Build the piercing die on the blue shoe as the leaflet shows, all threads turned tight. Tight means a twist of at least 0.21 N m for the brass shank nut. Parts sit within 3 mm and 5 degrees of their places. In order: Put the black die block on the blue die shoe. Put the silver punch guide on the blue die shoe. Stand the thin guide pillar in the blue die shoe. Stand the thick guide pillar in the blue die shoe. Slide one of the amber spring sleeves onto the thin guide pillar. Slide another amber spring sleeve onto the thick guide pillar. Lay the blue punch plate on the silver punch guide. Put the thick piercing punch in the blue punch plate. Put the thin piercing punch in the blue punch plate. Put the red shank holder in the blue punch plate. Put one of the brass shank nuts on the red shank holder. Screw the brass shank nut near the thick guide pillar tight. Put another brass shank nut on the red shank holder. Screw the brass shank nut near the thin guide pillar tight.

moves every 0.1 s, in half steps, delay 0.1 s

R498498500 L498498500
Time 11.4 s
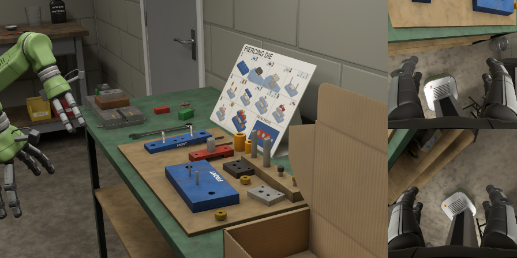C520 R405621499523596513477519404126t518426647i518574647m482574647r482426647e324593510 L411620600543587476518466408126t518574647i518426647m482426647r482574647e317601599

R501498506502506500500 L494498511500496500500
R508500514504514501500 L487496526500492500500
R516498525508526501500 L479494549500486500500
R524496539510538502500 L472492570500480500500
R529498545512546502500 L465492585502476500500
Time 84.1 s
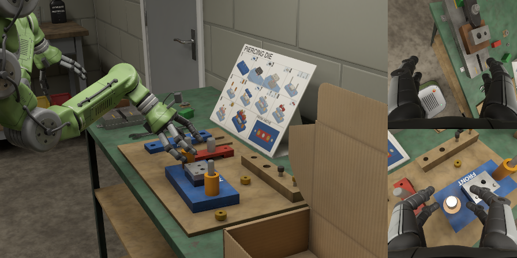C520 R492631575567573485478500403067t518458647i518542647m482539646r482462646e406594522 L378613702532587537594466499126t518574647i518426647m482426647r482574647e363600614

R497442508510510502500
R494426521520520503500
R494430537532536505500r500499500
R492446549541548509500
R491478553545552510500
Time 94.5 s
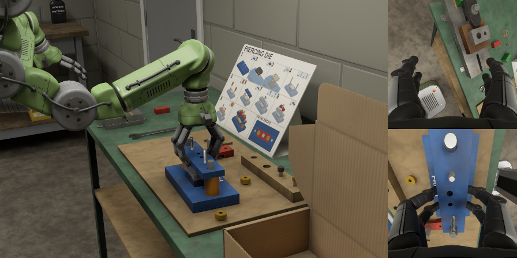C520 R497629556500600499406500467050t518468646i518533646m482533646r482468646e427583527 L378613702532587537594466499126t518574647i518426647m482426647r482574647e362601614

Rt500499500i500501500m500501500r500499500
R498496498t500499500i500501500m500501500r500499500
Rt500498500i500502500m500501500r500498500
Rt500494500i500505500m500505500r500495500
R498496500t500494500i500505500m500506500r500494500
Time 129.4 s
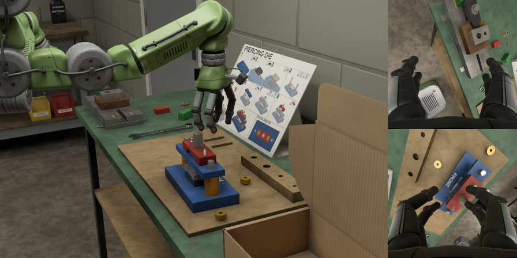C520 R508608558499600500450500413052t518466647i518534647m482534647r482466646e438563530 L379613702532587537594466499126t518574647i518426647m482426647r482574647e362601615

R540546505500430498500
R540560505500430498500
R538568504500432498500
R534572504502440498500
R526572504502452498500
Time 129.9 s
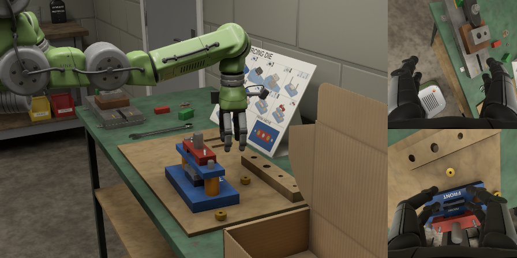C520 R519623560499600500514500401052t518466647i518534647m482534647r482466646e447563533 L378613702532587537594466499126t518574647i518426647m482426647r482574647e362601615

R514570500501474496500
R502568498501492496500
R496558497
R496546499
R498526500
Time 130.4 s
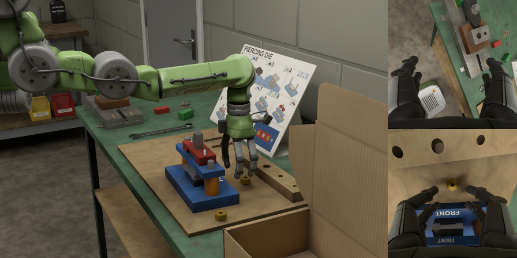C520 R522641560500600500530500405052t518466647i518534647m482534647r482466646e450569534 L378613702532587537594466499126t518574647i518426647m482426647r482574647e362601615

R498510498
hold
R498500498
hold
hold
R498512498t500506500i500494500m500494500r500505500
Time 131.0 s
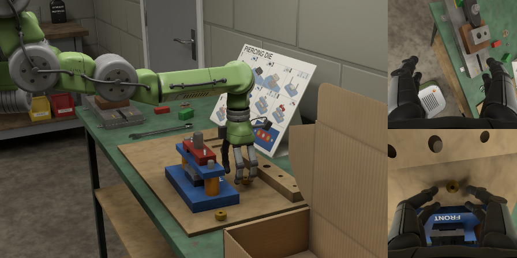C520 R522643560500600500530500405052t518466647i518534647m482534647r482466646e450570534 L378613702532587537594466499126t518574647i518426647m482426647r482574647e362601615

R497522495t500511500i500489500m500488500r500511500
R497522495t500512500i500488500m500488500r500512500
R498516498t500512500i500488500m500487500r500512500
Rt500505500i500495500m500498500r500505500
Rt500504499i500494498m500493498r500506498
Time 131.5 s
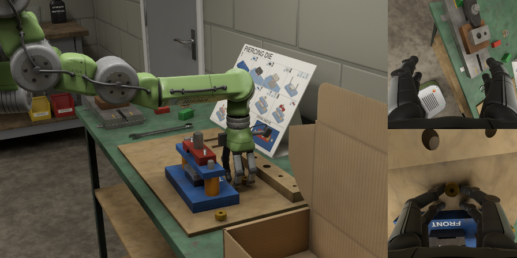C520 R522648560500600500530500405025t518480647i518521647m482520647r482479647e450572534 L378613702532587537594466499126t518574647i518426647m482426647r482574647e362601615

Rt500507497i500488496m500489496r500510496
Rt500511496i500484494m500484494r500514495
hold
Rt500512496i500483494m500491497r500508497
Rt500512496r500505499
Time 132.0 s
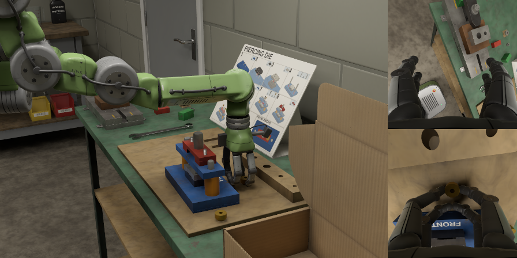C520 R522648560500600500530500405022t518481646i518519646m482506642r482492642e450572534 L378613702532587537594466499126t518574647i518426647m482426647r482574647e362601615

hold
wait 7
R498496498
R498482498
R498468498
R498458498
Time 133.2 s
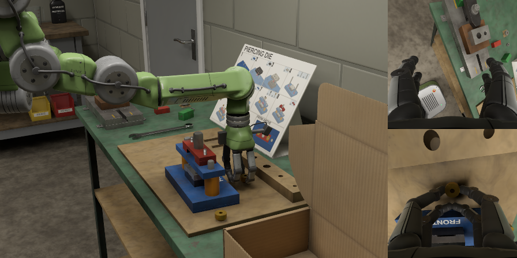C520 R522646560500600500530500405022t518482646i518519646m482506642r482493643e450571534 L378613702532587537594466499126t518574647i518426647m482426647r482574647e362601615

R498452500
R498450500
R498448500
R488440500500504500500
R473430504500510502500
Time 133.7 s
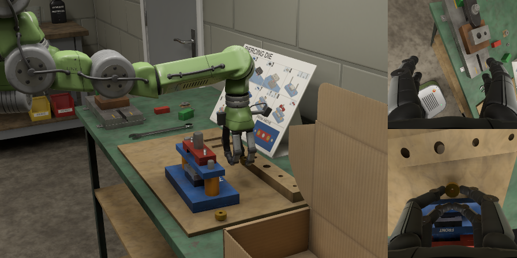C520 R522633560501600500530500405022t518482646i518519646m482506642r482493643e449568534 L378613702532587537594466499126t518574647i518426647m482426647r482574647e362601615

R460420507500516502500
R449412512500520500500
R438416516500526500500
R428426516500530502500
R415452520499534504500
